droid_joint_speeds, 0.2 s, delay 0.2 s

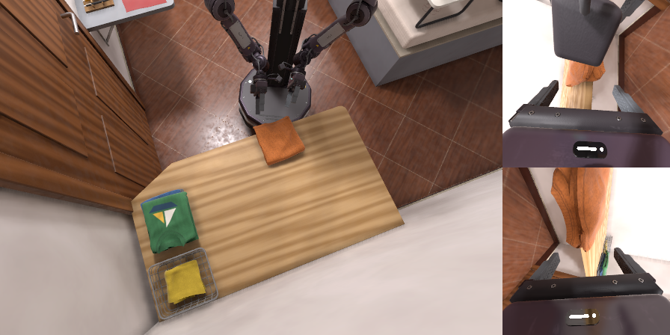R joints 24 14 -123 50 72 -39 -25, 427 -101 34, 95 6 -32, 31 14 94, 106. L joints 14 8 -117 44 76 -28 -14, 373 41 30, 94 -17 -29, -31 -14 -94, 105. Torso joints 920. Base. Camera 1011 -101 1159, -26 -1 -96, -9 100 1

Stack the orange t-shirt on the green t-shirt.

[0.07, 0.08, -0.01, 0.20, 0.06, -0.04, -0.11, 0.04, 0.08, 0.10, -0.05, 0.24, 0.06, -0.07, -0.11, 0.04, -0.092, 0.000, 0.000, 0.00]
